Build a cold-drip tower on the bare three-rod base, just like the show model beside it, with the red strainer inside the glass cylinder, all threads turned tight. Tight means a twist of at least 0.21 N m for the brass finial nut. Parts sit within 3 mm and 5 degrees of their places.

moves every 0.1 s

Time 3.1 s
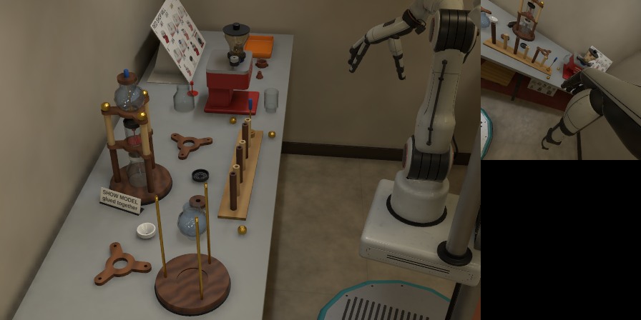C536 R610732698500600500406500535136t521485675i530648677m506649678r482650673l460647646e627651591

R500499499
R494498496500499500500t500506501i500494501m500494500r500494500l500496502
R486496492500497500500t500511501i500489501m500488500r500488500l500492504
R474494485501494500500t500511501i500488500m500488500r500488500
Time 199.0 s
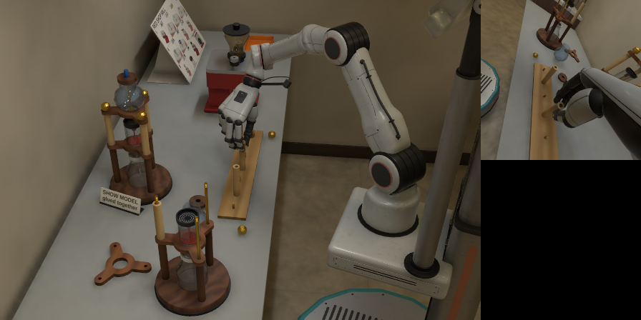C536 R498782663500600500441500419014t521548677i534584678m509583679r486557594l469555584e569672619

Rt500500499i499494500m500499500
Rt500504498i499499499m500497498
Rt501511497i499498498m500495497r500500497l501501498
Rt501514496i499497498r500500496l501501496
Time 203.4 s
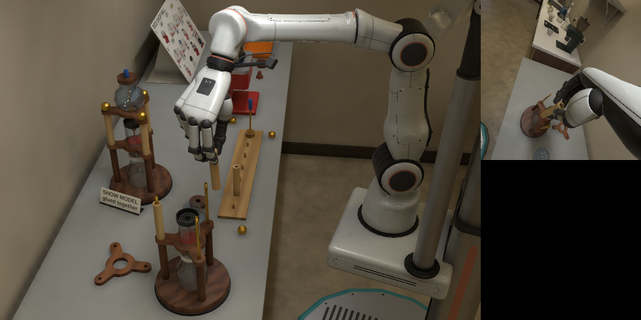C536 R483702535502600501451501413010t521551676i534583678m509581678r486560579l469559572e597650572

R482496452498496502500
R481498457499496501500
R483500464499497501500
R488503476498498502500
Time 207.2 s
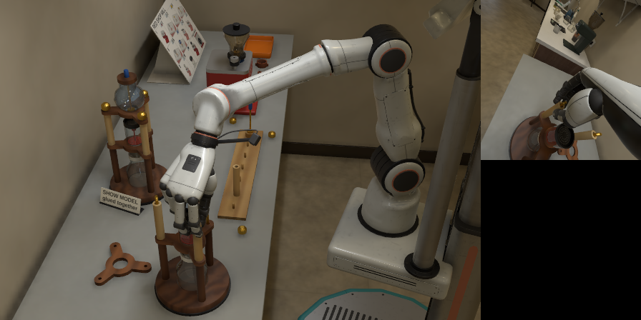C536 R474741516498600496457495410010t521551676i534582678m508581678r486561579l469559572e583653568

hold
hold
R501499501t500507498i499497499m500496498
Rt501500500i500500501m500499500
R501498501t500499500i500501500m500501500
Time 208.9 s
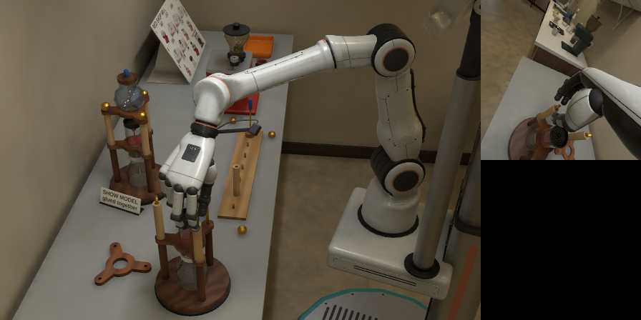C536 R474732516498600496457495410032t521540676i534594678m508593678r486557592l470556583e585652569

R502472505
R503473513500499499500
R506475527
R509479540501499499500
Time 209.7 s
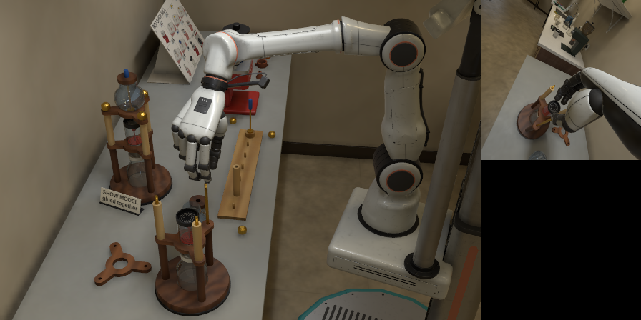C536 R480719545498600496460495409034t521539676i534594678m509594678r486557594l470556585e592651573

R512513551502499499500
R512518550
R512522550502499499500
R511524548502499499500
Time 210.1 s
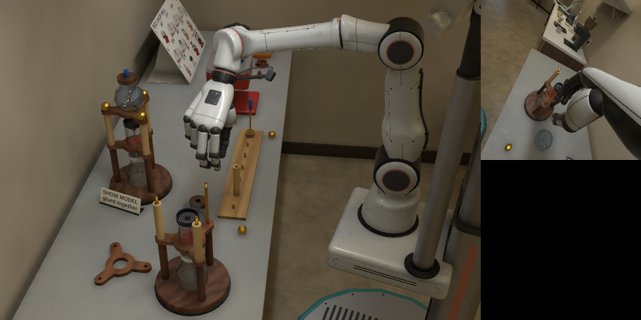C536 R485727567497600497461496408034t521539676i534594678m509594678r486557594l470556585e593651575

R510526547
R510528546
R510530545502500499500
R509531543
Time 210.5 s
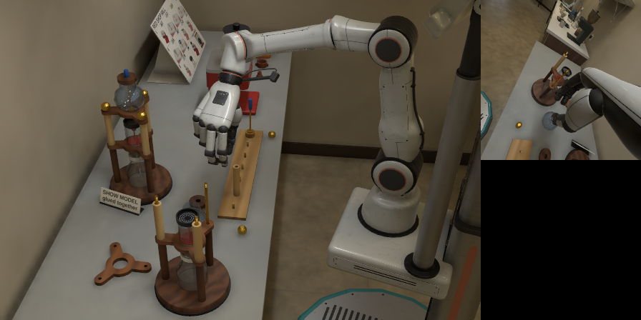C536 R488739586498600498461497408034t521539676i534594678m509594678r486557594l470556585e589652578

R509532543
R509533543502501499500
R508532542
R508532542501501499500
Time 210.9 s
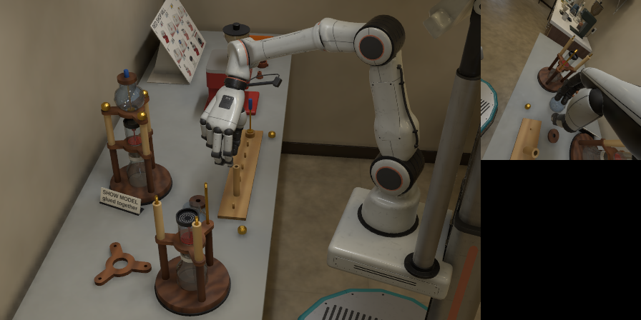C536 R491753605498600499460498408034t521539676i534594678m509594678r486557594l470556585e583654585

R508533542501502499500
R508533541
R507532540502502500500
R506530536501502499500
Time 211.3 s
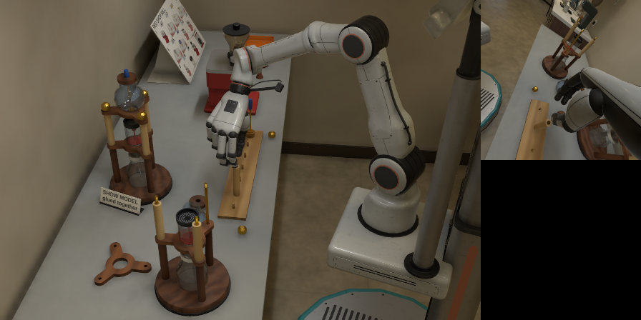C536 R493767622499600499457499410034t521539676i534594678m509594678r486557594l470556585e575658595

R504525526
R503518516501501500500
R502509507502501500500
hold
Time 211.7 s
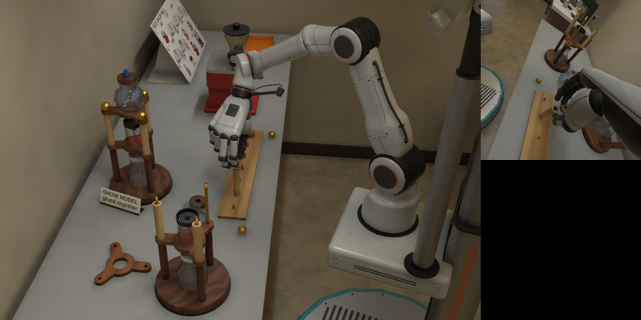C536 R494774629500600499456500410034t521539676i534594678m509594678r486557594l470556585e571661601

hold
hold
hold
hold
R501499499
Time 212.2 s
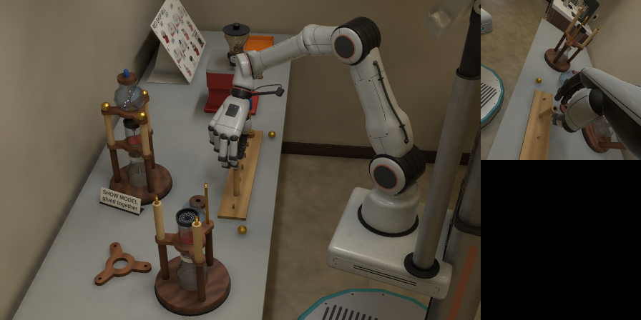C536 R494774629500600500456500410034t521539676i534594678m509594678r486557594l470556585e572661601

R501499498
hold
hold
hold
R501508500
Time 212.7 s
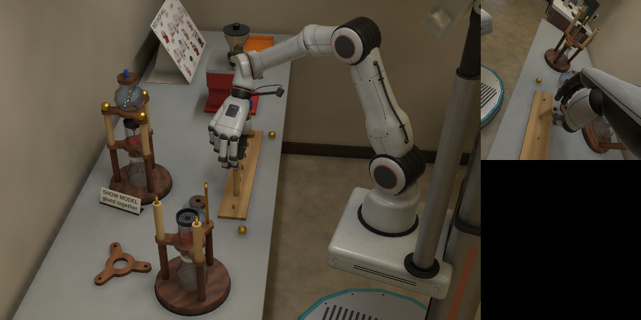C536 R494774628500600500456500410034t521539676i534594678m509594678r486557594l470556585e572661601

R501517500500500501500
R501520500
R501516500
R501509499
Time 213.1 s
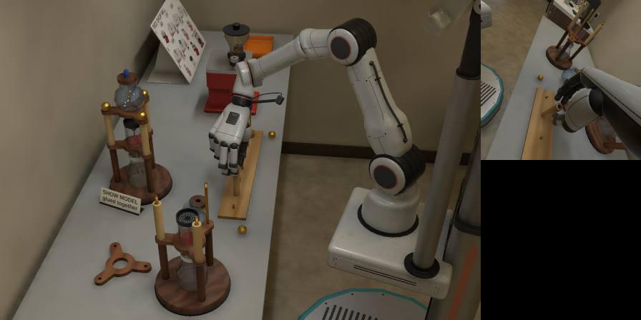C536 R494781628500600500456500410034t521539676i534594678m509594678r486557594l470556585e569663603

hold
hold
R501499500t500502500i499497500m500497500
Rt500504500i499495500m500495500
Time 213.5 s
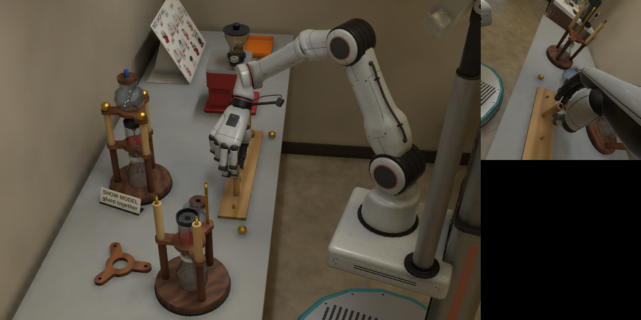C536 R494782628500600500456500410034t521539676i534593678m509594678r486557594l470556585e569663603

Ri500495500m500495500
Rt500504500i500495500m500495500
Rt500503500i500495500m500495500
Rt500503500i500494500m500495500
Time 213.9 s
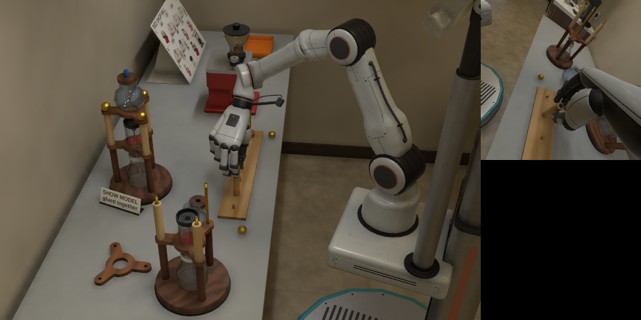C536 R494782628500600500456500410021t521544676i534586678m509587678r486557594l470556585e569663603

Rt500503500i500494500m500494500
Rt500504500i500494500m500494500
Rt500501501i500497500m500494500
Rt500502499i500498499m499499499
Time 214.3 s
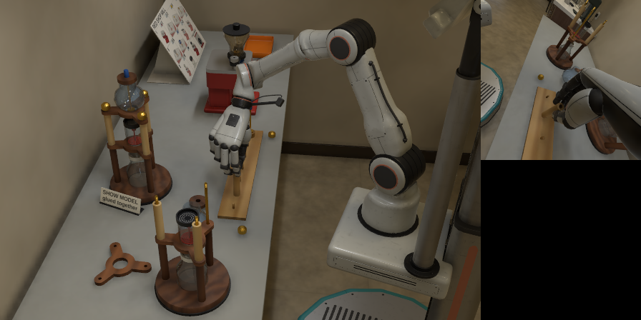C536 R494782628500600500456500410014t521546677i534580679m509580679r486557594l470556585e569663603

Rt501509497i499496498m499497498r500500498l500500498
Rt501512496i499495498m499497497r500500496l501500496
Rr500500496
Ri499494498m500496498r500500496l501501496
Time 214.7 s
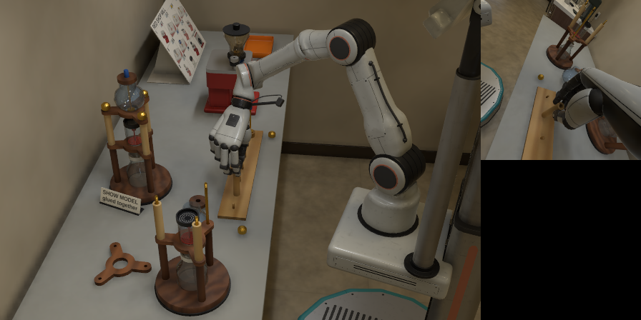C536 R494782628500600500456500410011t521548676i534580678m508580677r486557590l470556582e569663603

Rt502510498i498493498r500500496l501501496
Rr500500496
Rr499501496l500501497
Rt501511497r499501496l500501497
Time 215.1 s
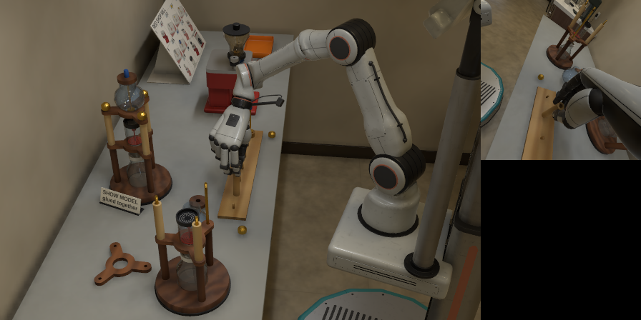C536 R494782628500600500456500410011t521548676i534580678m509580677r486557585l470557577e569663603

Rr500501496l500501497
R501497500t501512496m500495498r500501497l500501497
R501490500i498492497r500502498
R501482499l500501498
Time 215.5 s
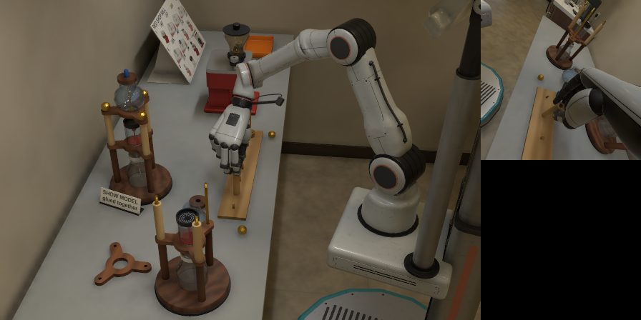C536 R494780628500600500456500410011t521548676i534580678m509580677r486558581l469559573e570663603

R500477496r499502499l500501499
R498474492500499500500t502513496r499502499
R495469483
R493465475500499500500t502514496
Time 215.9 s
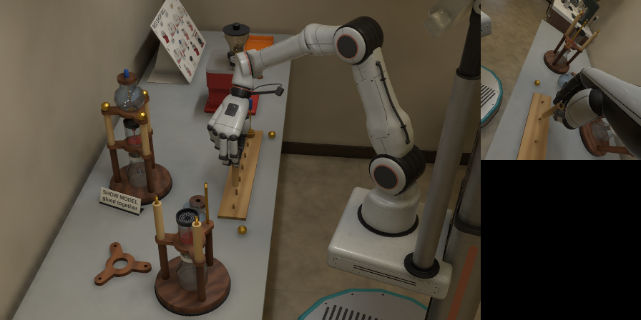C536 R493769625499600500457500410010t521548676i534580678m509580677r486561580l469560572e574659598

R492461470i498491497
R493459470500499501500
R495457470
R496457470
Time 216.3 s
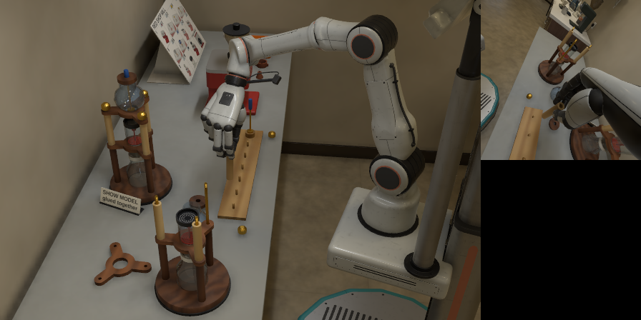C536 R490754613498600501458500409010t521548676i534580678m509580677r486561580l469560572e580655588

R496457470
R496458470
R496458469
R497459468499499499500
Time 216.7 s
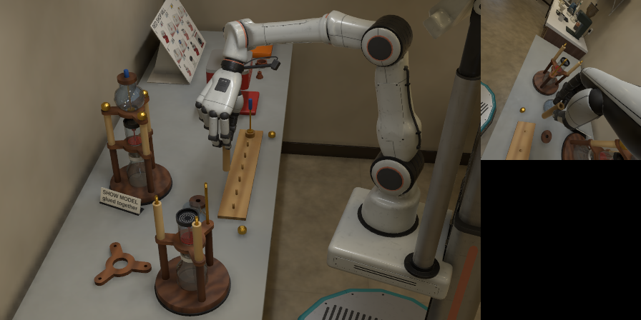C536 R488734598498600501458500409010t521548676i534580678m509580677r486561580l469560572e587652581

R496460467499498499500
R495462465
R494465463498498500500
R494467461498497500500
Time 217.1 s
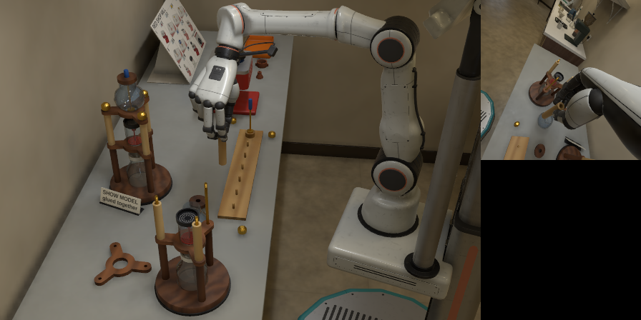C536 R486717583499600501461500408010t521548676i534580678m509580677r486561580l469560572e590651577

R492471459499497500500
R491474457499496500500
R489478455499495500500
R488482455499495500500
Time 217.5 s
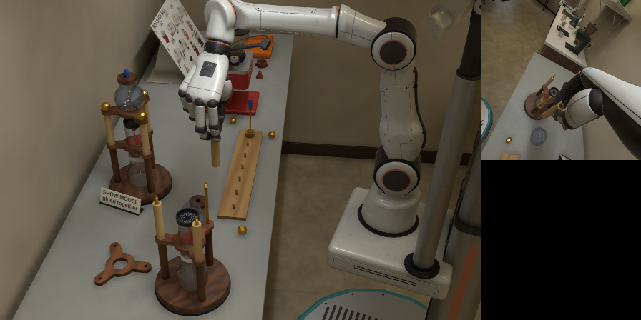C536 R482706564500600501466501406010t521548676i534580678m509580677r486561580l469560572e589651575

R488487457499496500500
R489493464498496501500
R493500476498497501500
R497505488499498501500
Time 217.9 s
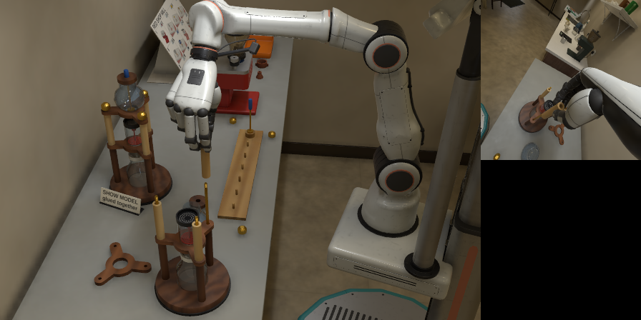C536 R478703548501600500472500404010t521548676i534580678m509580677r486561580l469560572e583652574

R499504497
hold
hold
R502499501499500501500
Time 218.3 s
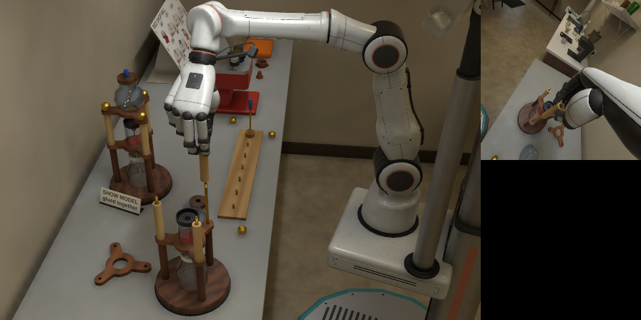C536 R477704547500600500473500404010t521548676i534580678m509580677r486561580l469560572e583653574

hold
hold
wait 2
R501499502
hold
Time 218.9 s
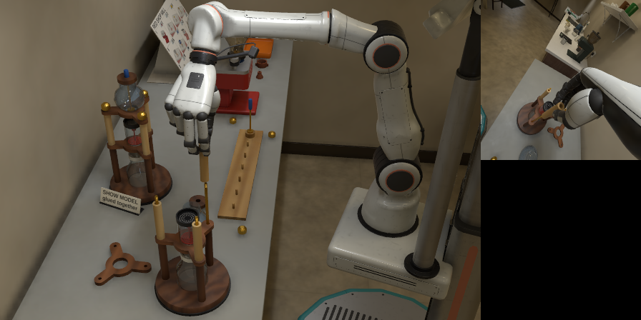C536 R477704547499600499473499404010t521548676i534580678m509580677r486561580l469560572e584652574

hold
hold
R502501501499500499500
R502503502498500499500
